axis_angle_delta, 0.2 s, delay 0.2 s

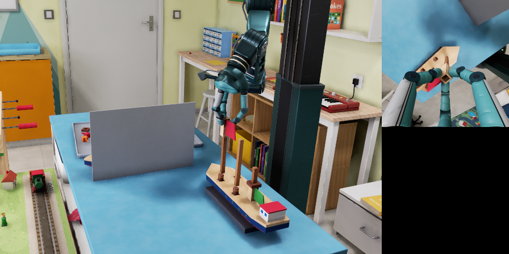R 331 438 237, 9 -2 -100, -86 -50 -7, 18, tips 0 -17 152, 15 9 152, -16 9 152. Base. Camera 690 1544 624, -21 -92 -34, -98 21 3

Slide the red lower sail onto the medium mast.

position: -0.1 0.0 -0.9; rotation: -0.21 -0.70 -0.69 0.2; gripper: 0.4; thumb: -0.1 0.9 -0.4; index: -1.3 -0.4 -0.6; middle: 1.5 -1.0 -0.9
base: 0.0 0.0 0.0
